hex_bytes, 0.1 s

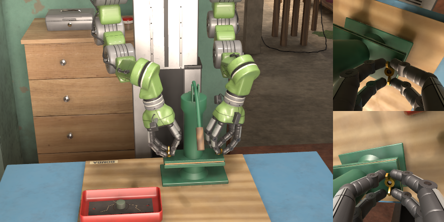R -2 756 1427, 26 97 2, -96 25 10, 5, tips 18 -11 147, 18 11 147, -18 12 147, -18 -11 146. L 150 755 1438, -25 97 -2, 89 24 38, 5, tips 19 10 146, 18 -12 147, -18 -10 147, -18 12 147. Base. Camera 864, 0 40 91, 100 1 0

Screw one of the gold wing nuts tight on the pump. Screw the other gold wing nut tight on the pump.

7FB7F97FE7E081FA90FFF80D7C88038007F38008008008008008008008057FF8007F180BAB5FC18007F280080080080080080D800800800800800800800
